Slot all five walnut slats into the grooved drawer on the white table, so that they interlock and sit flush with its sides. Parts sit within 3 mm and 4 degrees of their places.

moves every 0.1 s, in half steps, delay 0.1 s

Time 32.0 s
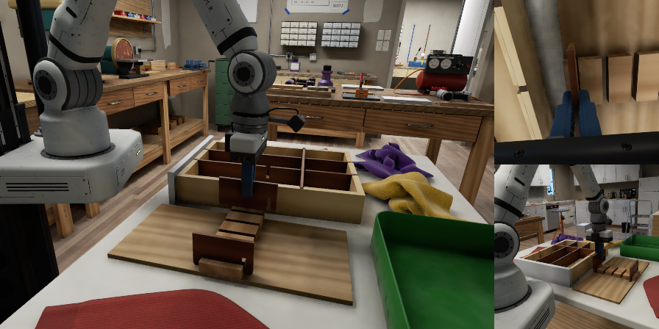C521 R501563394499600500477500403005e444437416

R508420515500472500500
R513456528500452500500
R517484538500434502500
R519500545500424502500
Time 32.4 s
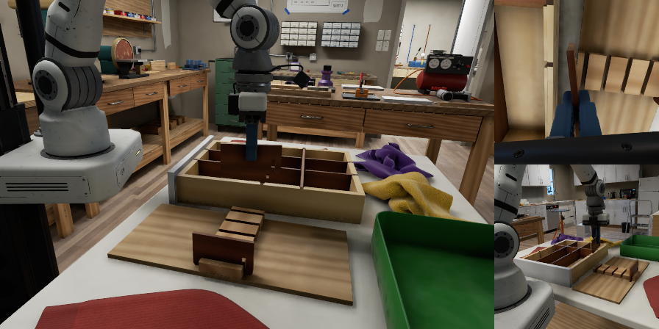C521 R502551400499600500510500401005e437433422

R521504547500420500500
R520504549502420500500
R518504549502420500500
R519512547500420500500
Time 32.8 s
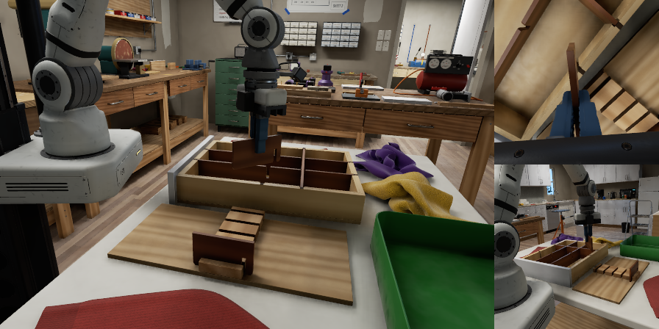C521 R506551410499600500565501424005e439433426

R519518545500422500500
R519524543500426500500
R516526538502434500500
R511522526502456500500
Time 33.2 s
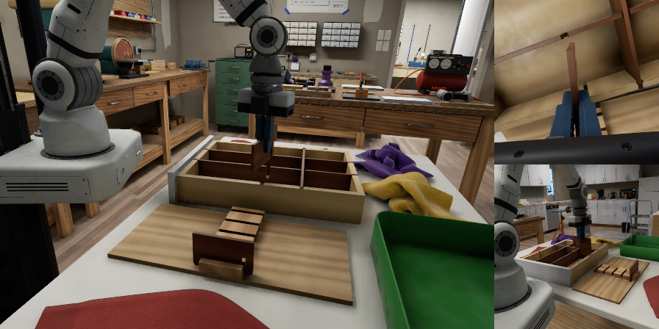C521 R510555420499600500595501469005e443435429

R506514513500476500500
hold
hold
hold
